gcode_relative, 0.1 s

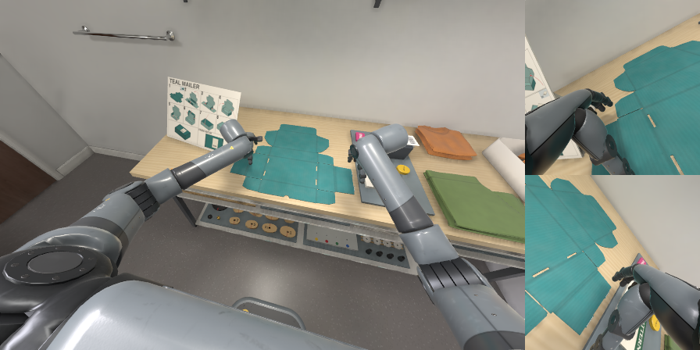R 672 -234 896, -11 -18 -98, 98 12 -14, 96, tips 17 -19 119, 29 109 121, 6 111 121, -19 112 118. L 709 211 862, 6 -15 -99, -98 -17 -4, 96, tips 17 20 119, 29 -109 121, 6 -112 121, -19 -112 118. Base. Camera 126 19 1407, 63 16 -76, 24 -97 0

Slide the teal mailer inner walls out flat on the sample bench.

T1 G91 G1 X19.2 Y-0.4 Z-12.2 A-1.2 B0.7 C0.5 S96.0
T2 G91 G1 X6.9 Y0.6 Z-6.2 A0.0 B-0.1 C0.2 S96.0
T2 M100 (thumb) 0.0 -1.8 1.3
